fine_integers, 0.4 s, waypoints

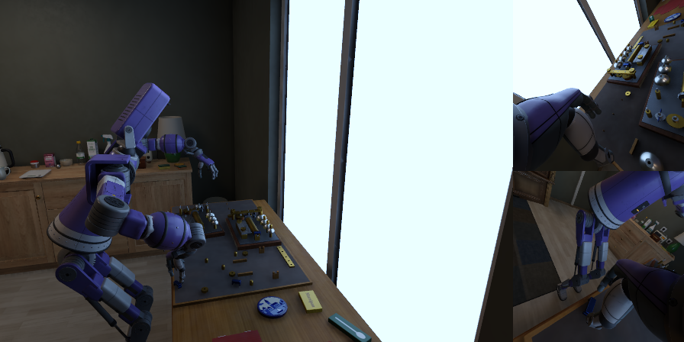R 262 -342 54, 0 0 -100, -54 84 0, 29, tips 15 16 124, 15 77 126, 6 43 74, -10 40 66. L 471 428 204, 0 0 -100, -87 50 0, 70, tips 15 -4 124, 24 -89 125, 7 -89 125, -10 -40 66. Base. Camera 274 -1424 748, 25 93 -27, 97 -26 0
26216,-34194,5433,-8832,30108,-31,2891,1493,1649,12438,1480,7745,12558,616,4335,7413,-1010,3993,6646,47122,42823,20435,-15708,27199,18,6963,1491,-416,12407,2384,-8885,12536,677,-8873,12519,-995,-4041,6598,0,0,0

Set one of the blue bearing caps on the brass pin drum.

26180,-34379,2814,-8989,30152,-19,2889,1444,1591,12465,1459,7691,12578,613,4336,7425,-1012,3993,6657,47122,42793,20418,-15706,27197,33,6984,1491,-379,12406,2382,-8905,12535,675,-8892,12521,-998,-4007,6534,0,9,0
